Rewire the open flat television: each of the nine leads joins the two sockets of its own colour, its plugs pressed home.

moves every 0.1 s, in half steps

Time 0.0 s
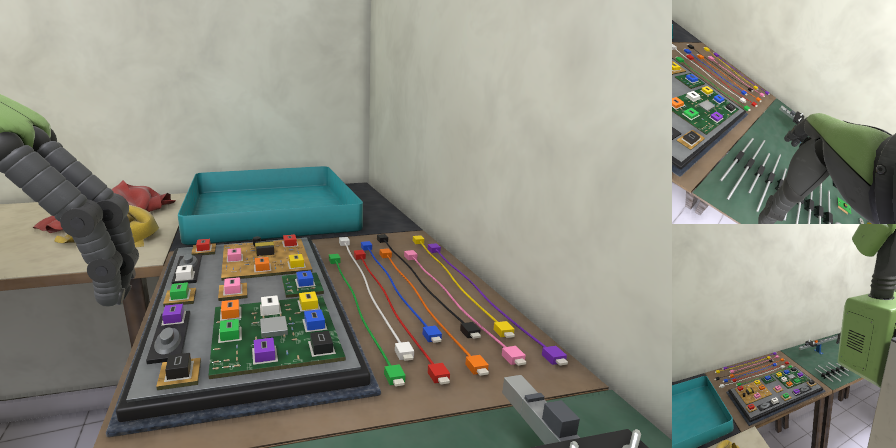C518 R452527307500600500597500524096t515488623i521606624m504606625r487607622e396419276

hold
B500500496
B500500485
B500500470
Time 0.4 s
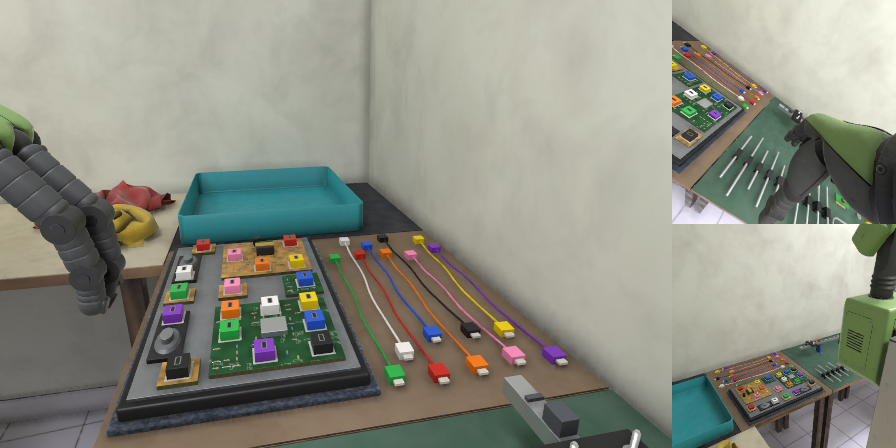C518 R451527305500600500598500522096t515488623i521606624m504606625r487607622e394419275

R498500498 B500500456
B500500444
R496500497 B500500436
B500500429
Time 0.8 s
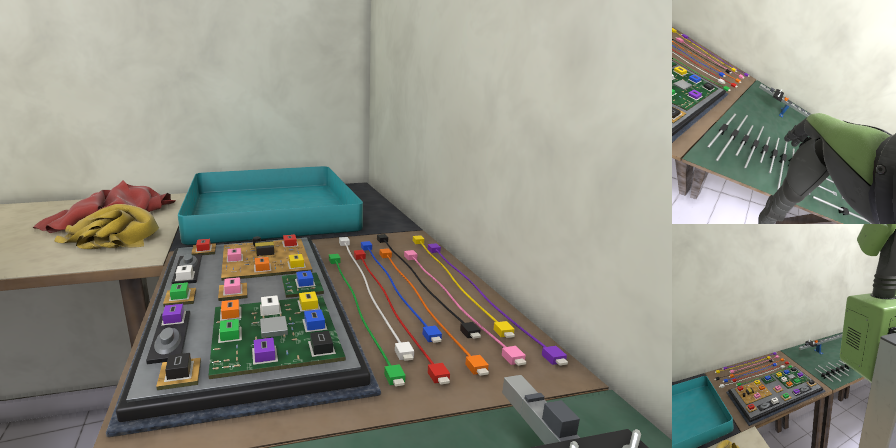C518 R438527284500600500600500506096t515488623i521606624m504606625r487607622e377419263

B500500427
B500500427
B500500430
R500500500 B500500435
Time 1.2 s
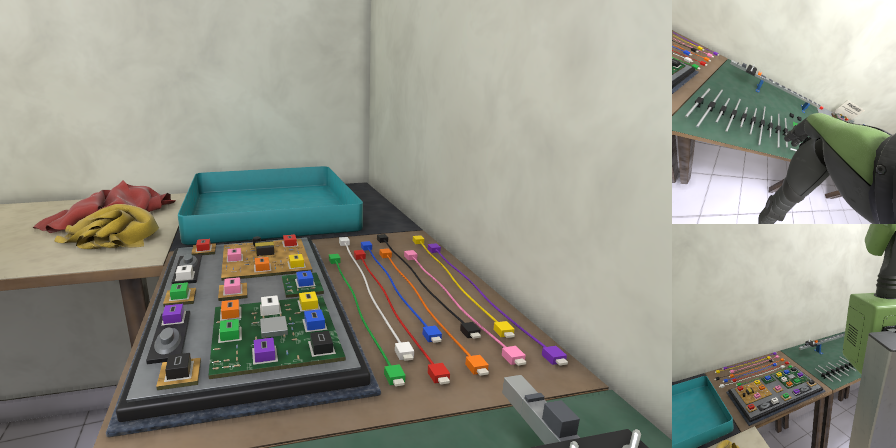C518 R412527258500600500598500482096t515488623i521606624m504606625r487607622e350419253

B500500445
B500500457
R502498502 B500500471
R504498503 B500500485
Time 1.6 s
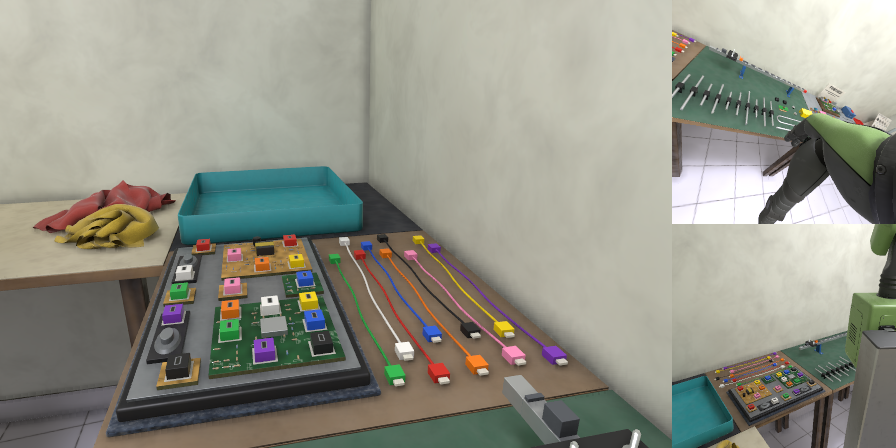C518 R397527247500600500596500471096t515488623i521606624m504606625r487607622e333419249

R506498503 B505500496
R504500503 B516500501
B532500501
B545500501
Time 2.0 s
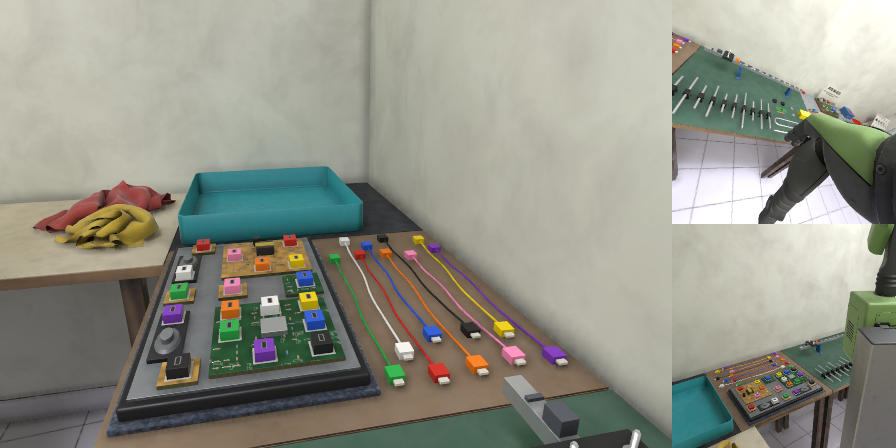C518 R402526246501600500596499471096t515488623i521606624m504606625r487607622e339419247

B554500501
B556500501
B552500500
B543500500
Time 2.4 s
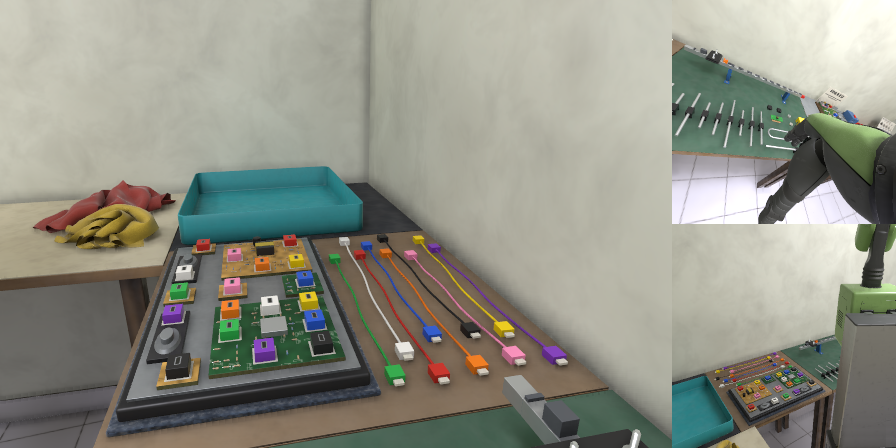C518 R429528238500600500596500471096t515488623i521606624m504606625r487607622e361419241

B530500500
B514500500
B502500502
B498500507
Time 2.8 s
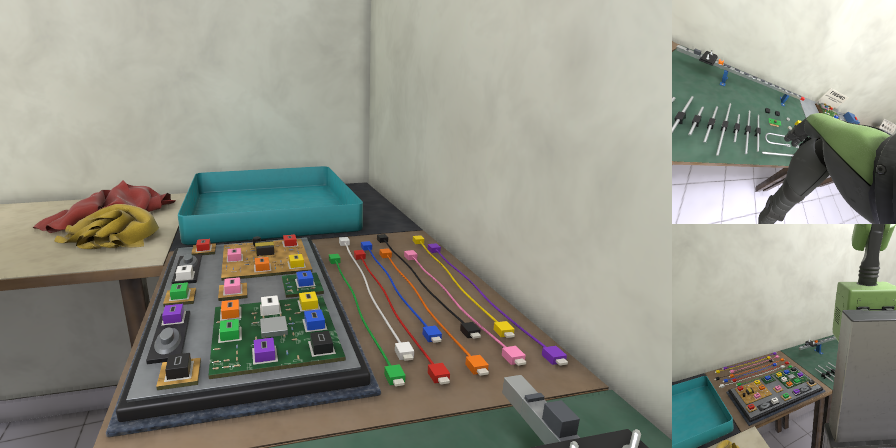C518 R434527237500600500596500471096t515488623i521606624m504606625r487607622e369419238

B499500514
B500500521
R508502499 B501500527
B501500533
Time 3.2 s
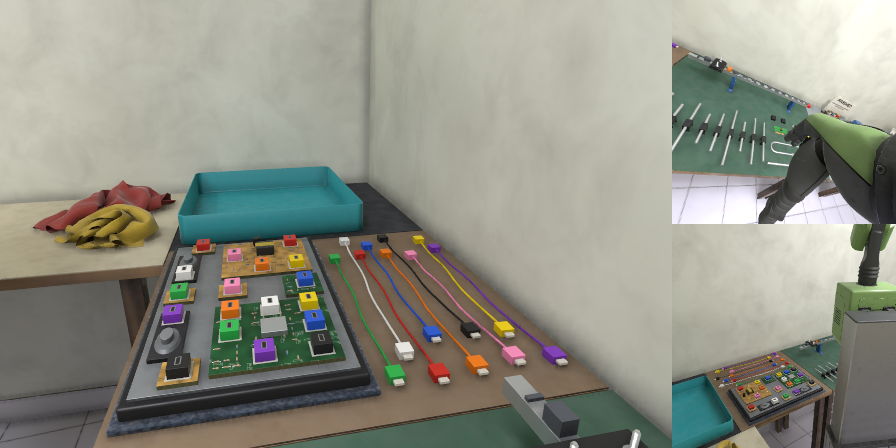C518 R443527242500600500597500478096t515488623i521606624m504606625r487607622e376419240

B500500539
R497498504 B500500544
B500500549
B500500554
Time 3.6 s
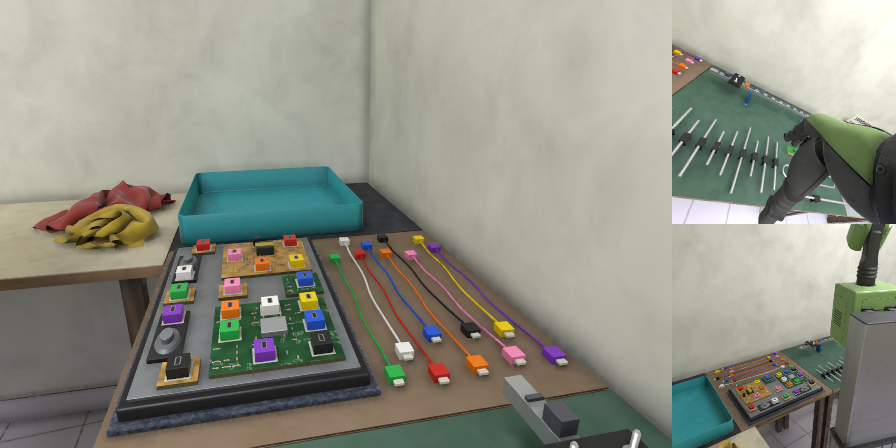C518 R458527256500600500600500491096t515488623i521606624m504606625r487607622e393418244

R504500501 B500500559
B500500564
B500500568
B500500571
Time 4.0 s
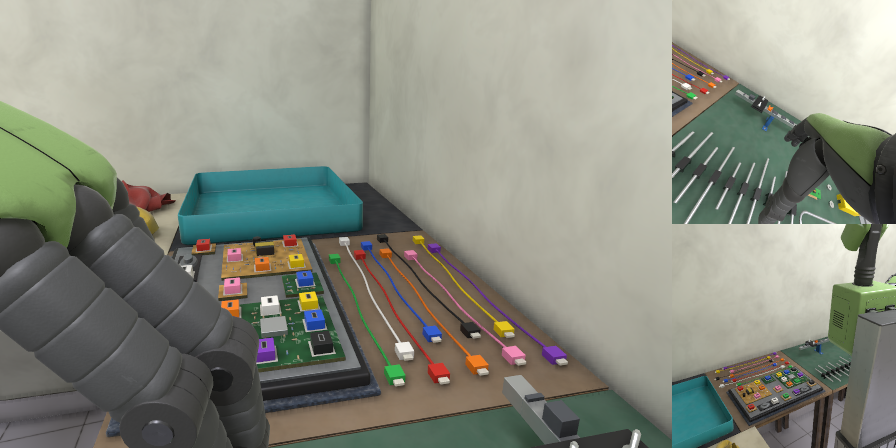C518 R478527279500600500599500511096t515488623i521606624m504606625r487607622e415418254

B500500574
B500500578
R500500502 B500500580
B500500582
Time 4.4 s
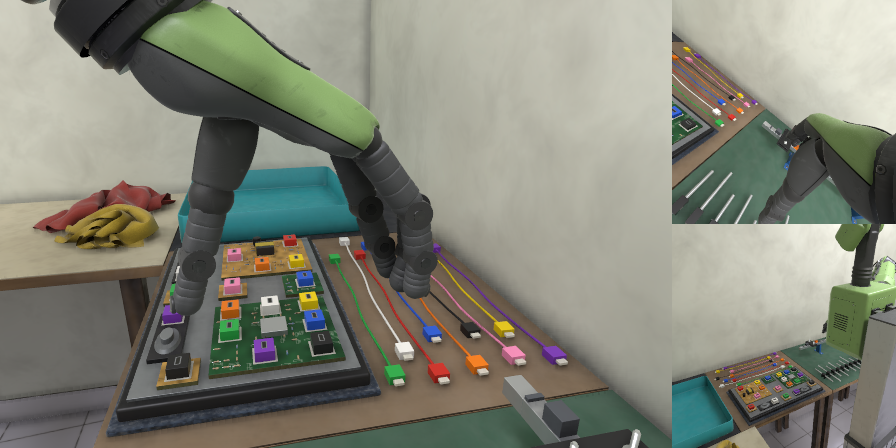C518 R495527311500600500594500534096t515488623i521606624m504606625r487607622e440418272

B500500583
B500500585
B500500586
B500500586
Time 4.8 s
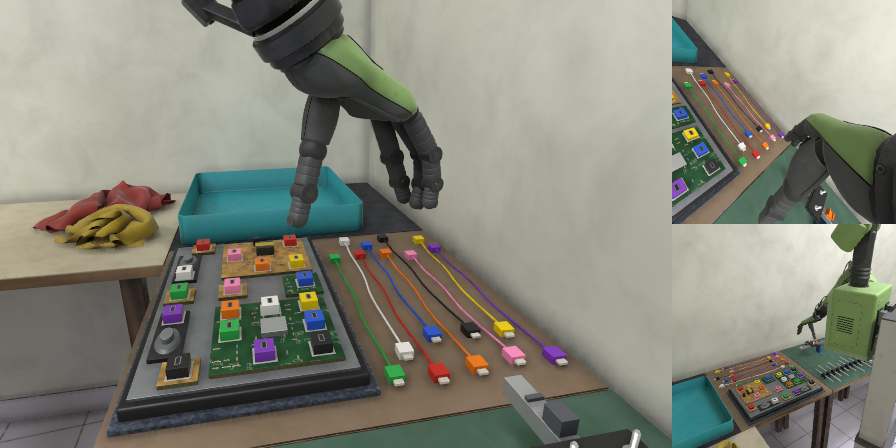C518 R504527350500600500582500557096t515488623i521606624m504606625r487607622e461418297

B500500586
B500500585
B500500584
B500500582
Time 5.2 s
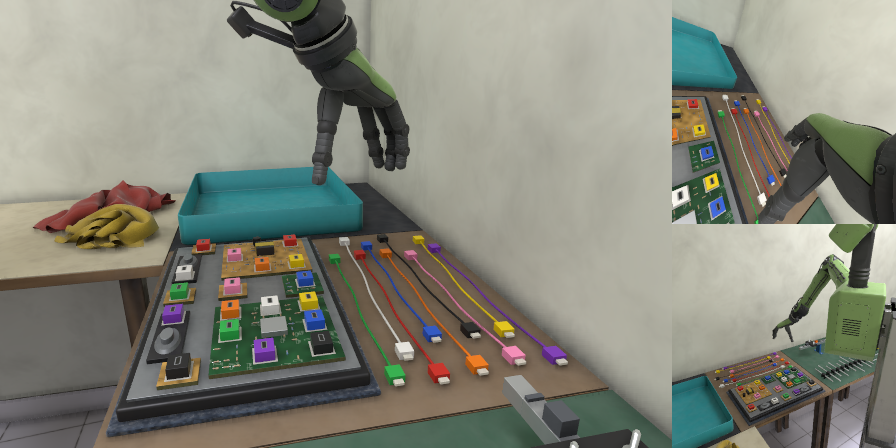C518 R504527384500600500568500574096t515488623i521606624m504606625r487607622e475418327

B500500580
B500500577
B500500574
B500500571
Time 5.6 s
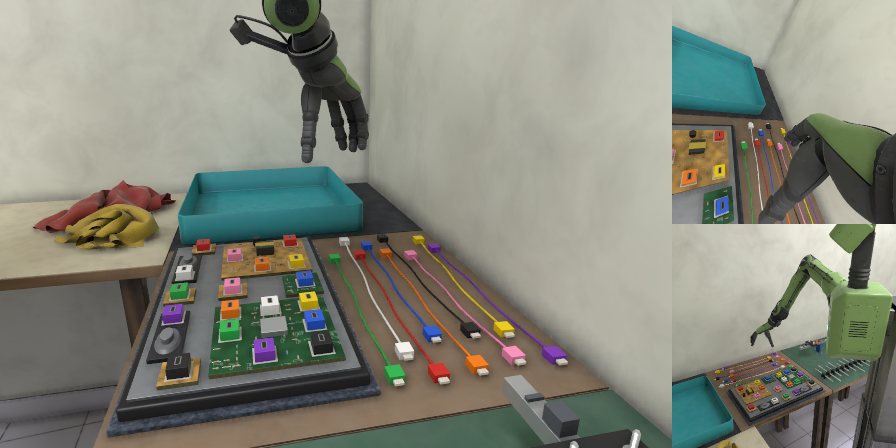C518 R496527419500600500549500587096t515488623i521606624m504606625r487607622e481418356

B500500568
B500500563
B500500558
B500500552
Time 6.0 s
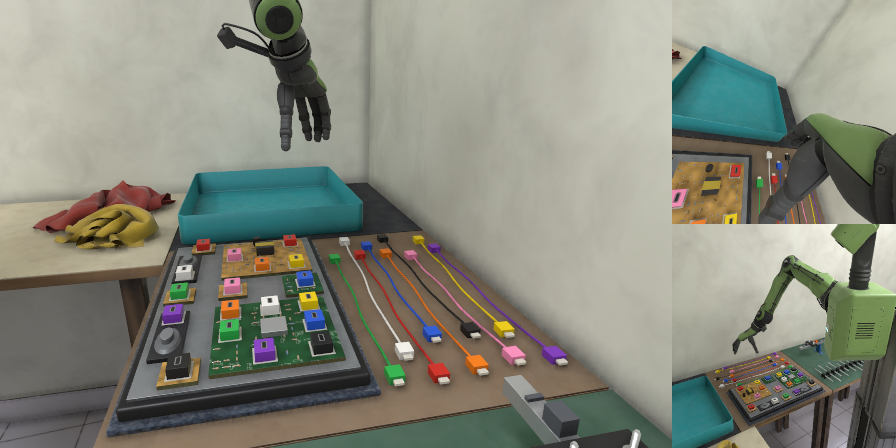C518 R483527446500600500531500595096t515488623i521606624m504606625r487607622e480418381

B500500547
R500500498 B500500543
B500500537
B500500531
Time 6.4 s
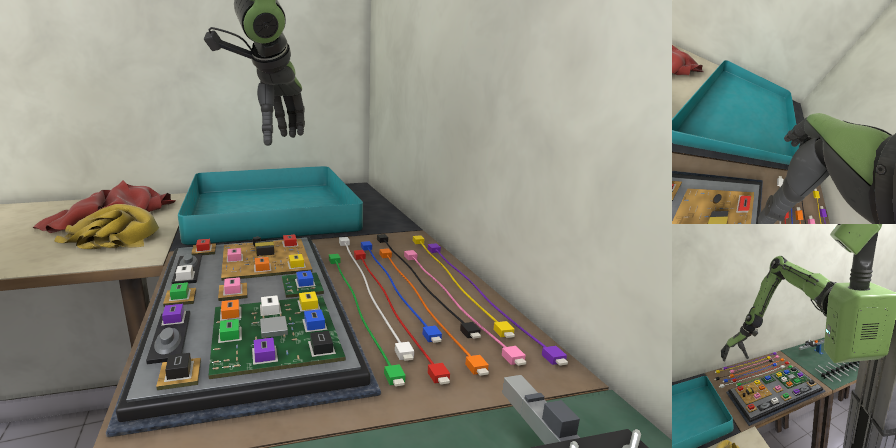C518 R472527462500600500518500598096t515488623i521606624m504606625r487607622e477418398

B500500525
B500500519
R502500498 B500500513
B500500507
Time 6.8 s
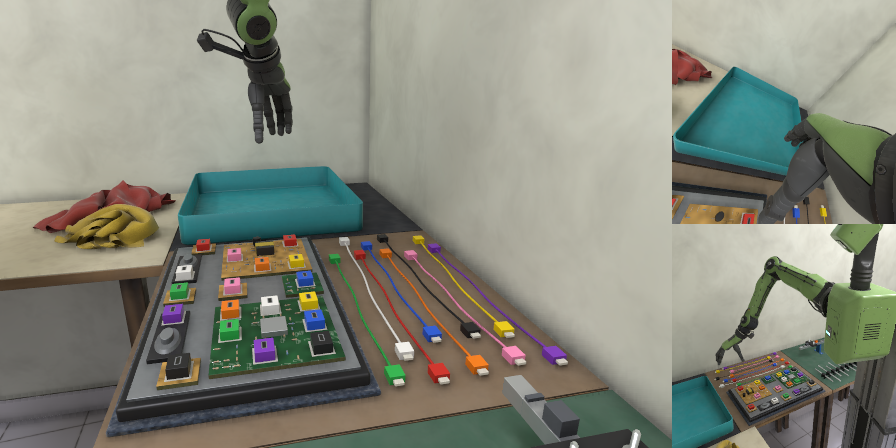C518 R466527469500600500512500599096t515488623i521606624m504606625r487607622e475418405

hold
hold
hold
Rm500498500
Ri498500500m500481499r500489501
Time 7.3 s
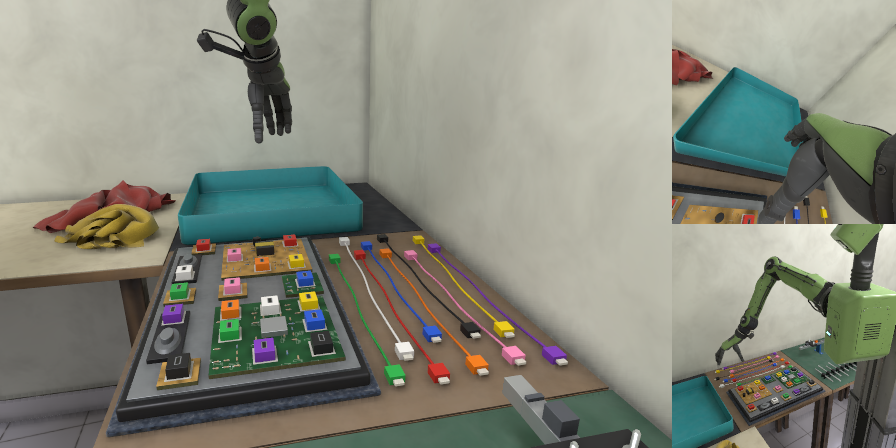C518 R465527470500600500512500599096t515488623i521606624m504605625r487606622e475419406

Ri496500500m500456485r500458494
Ri495500500m502445462r502437467
Rm502459456r503449447
Ri498500500m502482469r502477457
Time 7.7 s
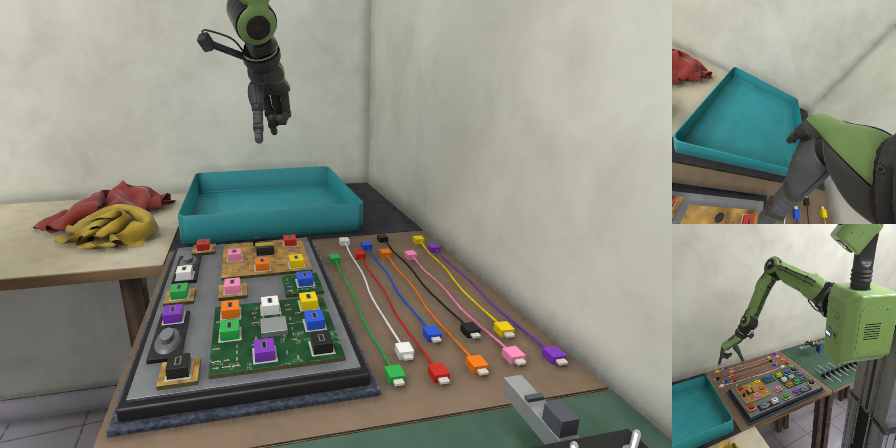C518 R466527469500600500512500599072t515488623i516604624m506546585r490540581e475419406

Rr501496479
Rm500499493r500499493
Rt500501500i500499500r500500495
R509506494499504504500t500509501i500491501
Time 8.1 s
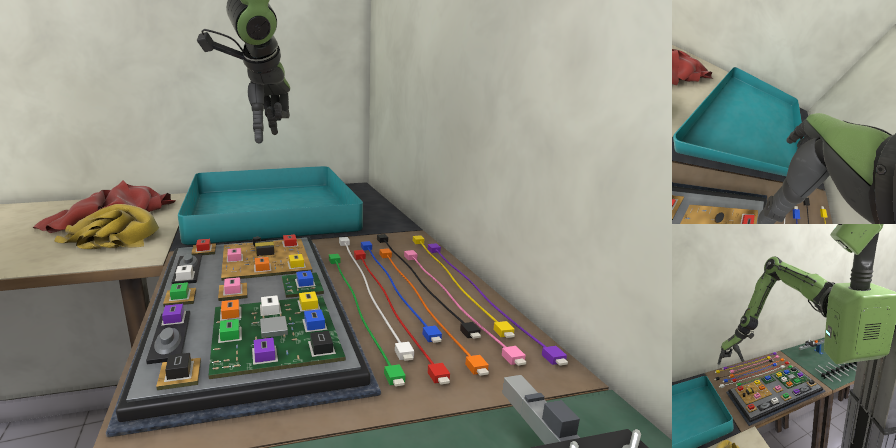C518 R466527469500600500512500599070t515489623i516604624m506544575r490540567e475419405

R526516480501510508500t500513501i500488501
R546526469502518513500t500515501i500485501
R559528464503524515500t500513500i500486500
R555520467507526516500t500513500i500487500
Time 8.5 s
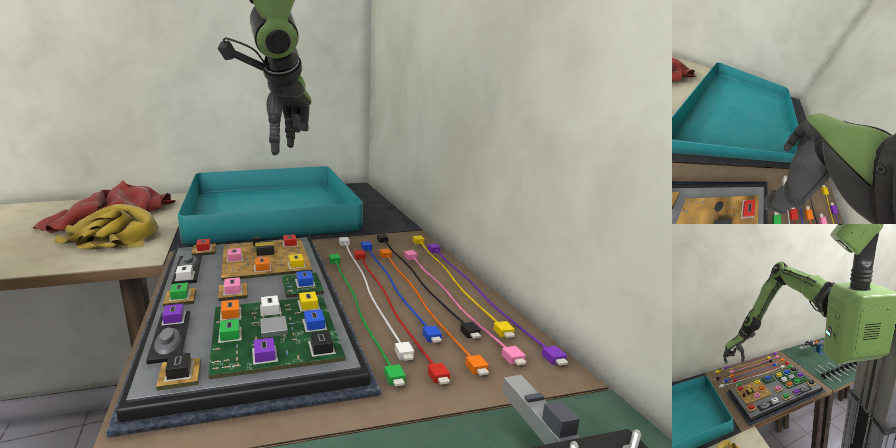C518 R476533463490599503526500596043t515506624i516585625m506544575r490540566e479425396

R536510478511524516500t500514500i500488500
R520504487516522515500t500513500i500488500
R514504490516522515500t500510500i500488500
R510504490516522515500t500509500i500495500
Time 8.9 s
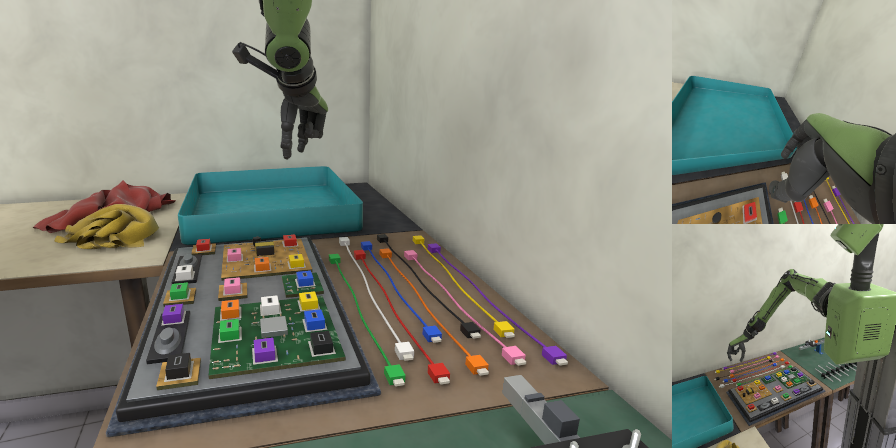C518 R479533461481597514541495591023t515520624i516572625m506543575r490540566e481435381

R508506489515520517500t500502500i500496500
R503510492515520517500t500503500i499498500
R499512494515520517500t500503499i500495499m500500499r500500499
R497518495520524524500t501515496i501485496m500500497r500500497
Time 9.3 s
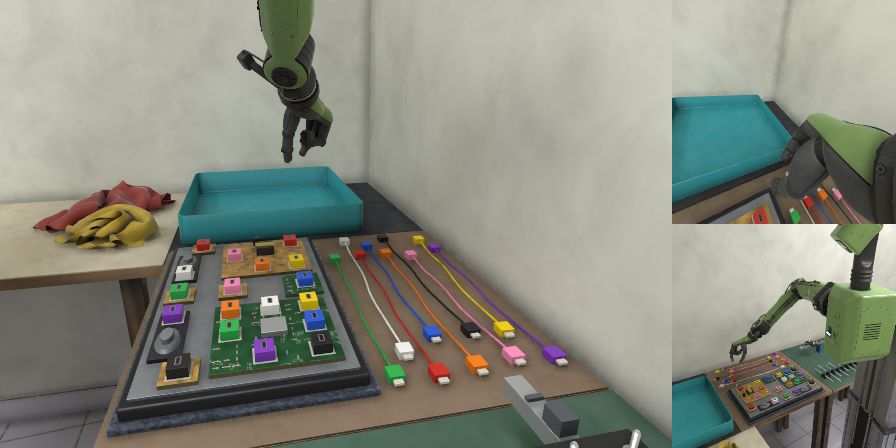C518 R480536460471591531557491582015t515525624i516567625m506543574r490540566e480447370

R495528495527528533500t500504499i500496499m500500499r500500499
R513548484528528537500t501510498i501490498m500500498r500501498
R543566463526526535500t499493502i499508502m500500502r500500502
R564576450521526530500
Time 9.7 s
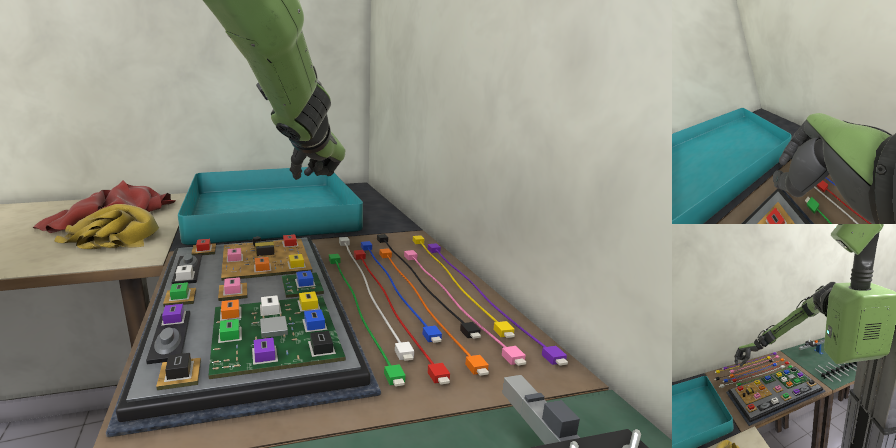C518 R485546455458573554574494566007t515531623i516562624m506543573r490540565e471470356

R566578447516526523500i499509502
R562580450509532516500
R557584455502536513500
R547582464496538510500
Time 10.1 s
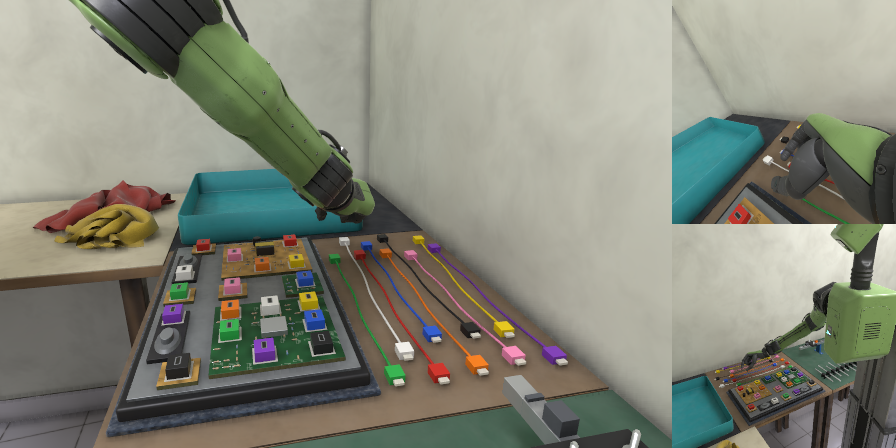C518 R497561446463564567587499549015t515526624i515568625m506543574r490540566e460487355

R533576473494536509500
R519564487497528508500
R507550495497520508500
R502532498497514506500
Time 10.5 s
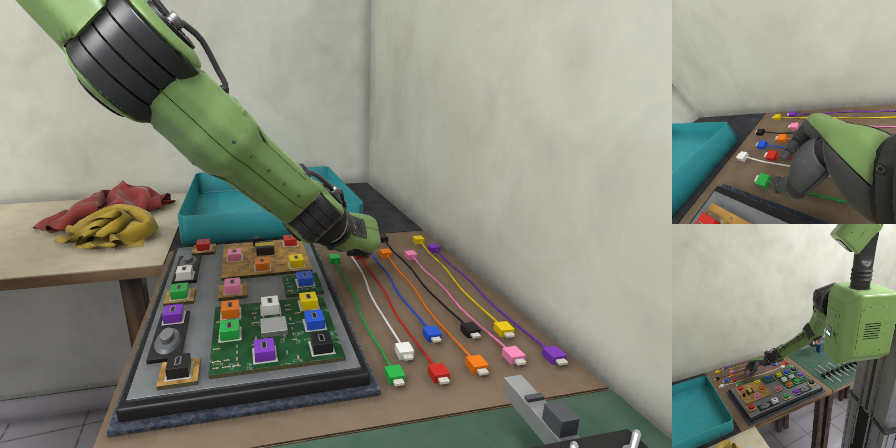C518 R502576442474564572596507528015t515526624i515568625m506543574r490540566e453497360

R502518498499508504500
R502508500
hold
R500500500498500500500
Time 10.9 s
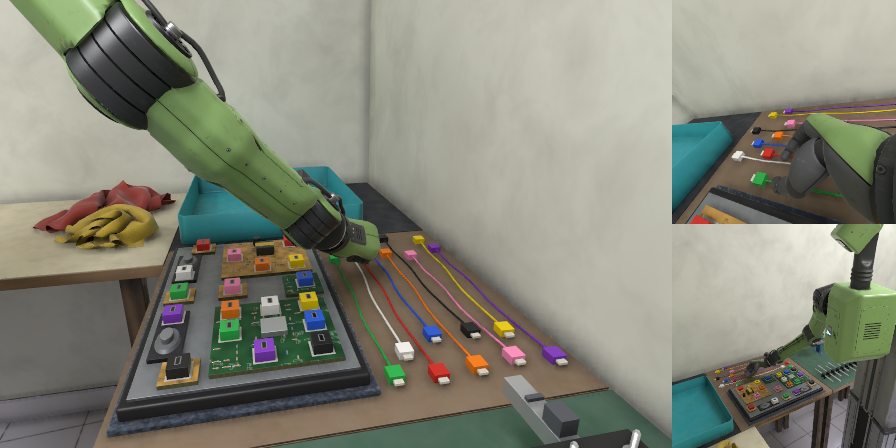C518 R502578442475563573596507526015t515526624i515568625m506543574r490540566e452499362

hold
hold
hold
R497500508496500499500
R486502544482506489500
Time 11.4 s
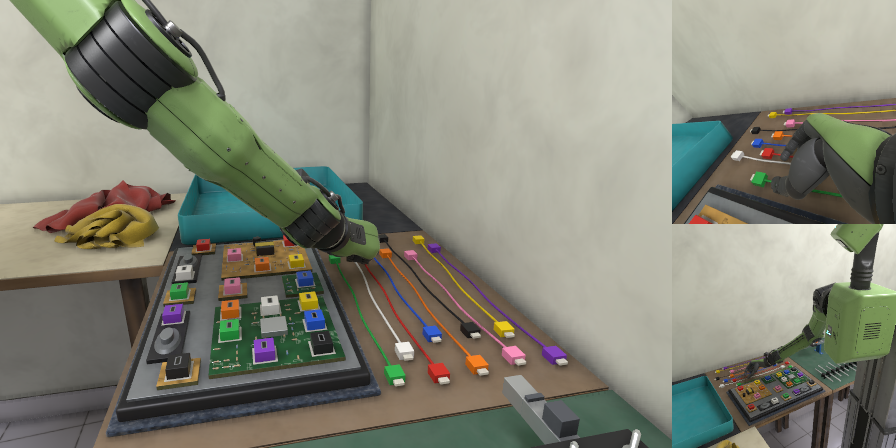C518 R502578443476565572596507526015t515526624i515568625m506543574r490540566e452498362

R475506583467510480500
R475514573471508483500
R486526532485504493500
R499530504
